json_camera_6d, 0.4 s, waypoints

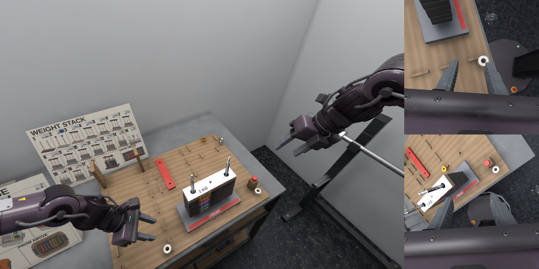R 262 44 535, -34 53 78, 93 31 19, 58. L -165 310 571, 57 54 61, 15 67 -73, 42. Base. Camera 760, 0 -72 -70
{"right": {"position": [0.262, 0.044, 0.535], "rotation": [0.143, -0.786, 0.602, 0.931, 0.313, 0.188], "gripper": 0.058}, "left": {"position": [-0.165, 0.310, 0.571], "rotation": [0.806, -0.511, -0.298, 0.152, 0.666, -0.731], "gripper": 0.042}, "base": [0.000, 0.000, 0.000]}

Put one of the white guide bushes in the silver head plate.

{"right": {"position": [0.263, 0.044, 0.535], "rotation": [0.143, -0.785, 0.603, 0.930, 0.314, 0.189], "gripper": 0.058}, "left": {"position": [-0.125, 0.379, 0.594], "rotation": [0.789, -0.433, -0.436, -0.014, 0.697, -0.717], "gripper": 0.042}, "base": [0.000, 0.000, 0.000]}
